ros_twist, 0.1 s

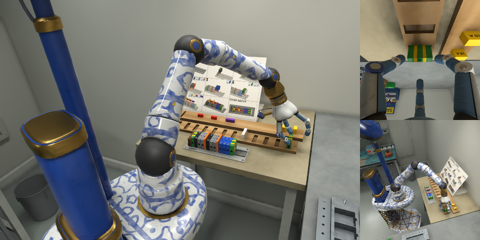R 601 -152 66, 16 -43 -89, 96 -13 23, 71, tips 0 -44 147, 38 22 147, -38 22 147. Base. Camera -259 -495 675, 56 65 -51, 72 -68 -9

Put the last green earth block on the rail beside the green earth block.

twist: {linear: {x: 0.000, y: 0.006, z: -0.025}, angular: {x: 0.00, y: 0.00, z: 0.00}}
gripper: {position: 0.049}
thumb: {thumb_x: 0.000, thumb_y: 0.054, thumb_z: 0.000}
index: {index_x: -0.043, index_y: -0.019, index_z: 0.000}
middle: {middle_x: 0.044, middle_y: -0.020, middle_z: 0.000}
cmd_vel: {linear: {x: 0.000, y: 0.000}, angular: {z: 0.00}}
